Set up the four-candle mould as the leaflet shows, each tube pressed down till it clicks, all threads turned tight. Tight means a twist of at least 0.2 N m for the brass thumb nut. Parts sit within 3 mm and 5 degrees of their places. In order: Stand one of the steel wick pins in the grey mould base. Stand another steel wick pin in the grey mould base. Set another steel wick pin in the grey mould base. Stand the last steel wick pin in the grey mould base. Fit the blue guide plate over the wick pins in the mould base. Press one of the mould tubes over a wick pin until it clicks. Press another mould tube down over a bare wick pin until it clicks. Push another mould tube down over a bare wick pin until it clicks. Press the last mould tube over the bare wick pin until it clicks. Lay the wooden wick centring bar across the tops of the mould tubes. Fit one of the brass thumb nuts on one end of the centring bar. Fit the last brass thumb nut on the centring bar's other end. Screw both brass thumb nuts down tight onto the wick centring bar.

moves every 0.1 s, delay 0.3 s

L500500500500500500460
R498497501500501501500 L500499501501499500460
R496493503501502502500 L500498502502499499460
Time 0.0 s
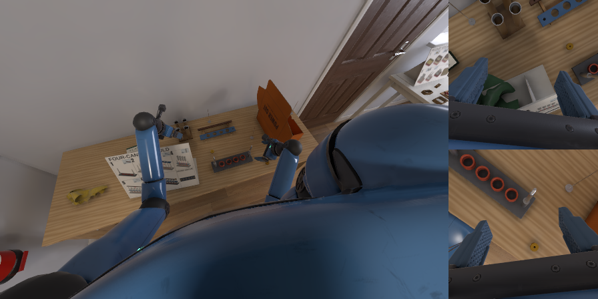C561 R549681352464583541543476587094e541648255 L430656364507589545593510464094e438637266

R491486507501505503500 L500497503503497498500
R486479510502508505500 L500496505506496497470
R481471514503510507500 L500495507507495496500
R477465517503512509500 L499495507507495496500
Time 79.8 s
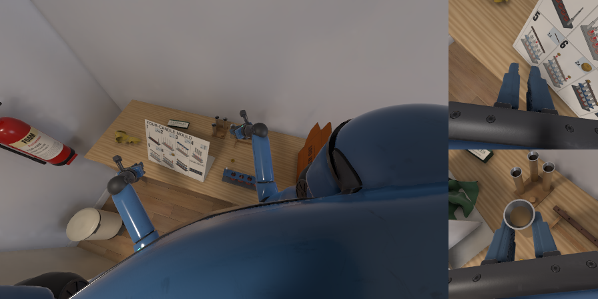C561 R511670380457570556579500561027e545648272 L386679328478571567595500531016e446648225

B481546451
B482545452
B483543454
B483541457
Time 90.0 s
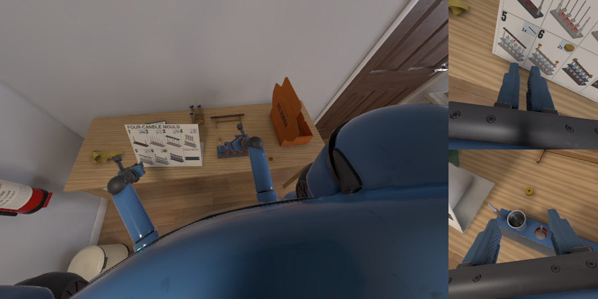C561 R509686375456571555578500562066e545648261 L386679329478571567595500531016e444648225

R506507542501497500500
R505506534501498500500
R503504523500499500500
R502502514500499500500
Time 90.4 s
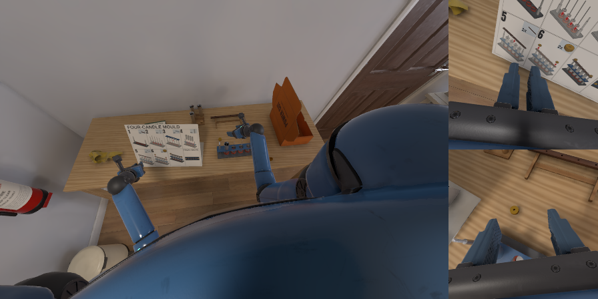C561 R512689395453571553575501566066e544646281 L386679328478571567595500531016e444648224

R501500506
hold
R500499500
hold
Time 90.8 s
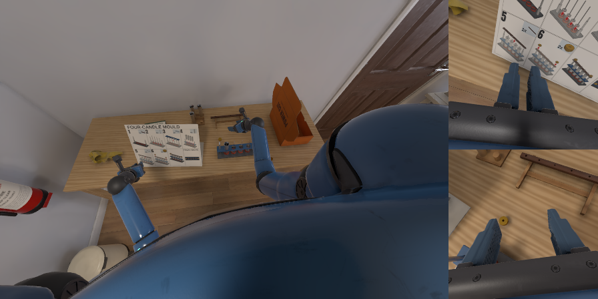C561 R513691404452570552574501567066e544643294 L386679328478571567595500531016e444648224

hold
B503500503
B509500508
B515500514
B521500519
B526501523
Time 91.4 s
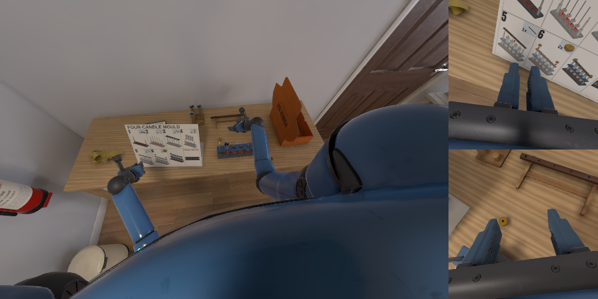C561 R513690405452570552574500567066e544643294 L386679329478571567595500531016e444648225

B529501526
B532501529
B534501531
B534501532
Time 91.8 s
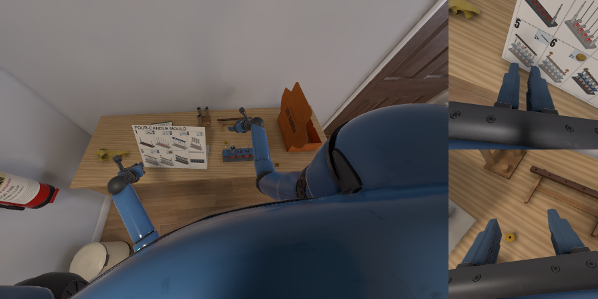C561 R513690405452570553574500567066e543643295 L385679329478571567595500531016e444648225

R500500500 B533501531
B532501530
B529501527
B525501523
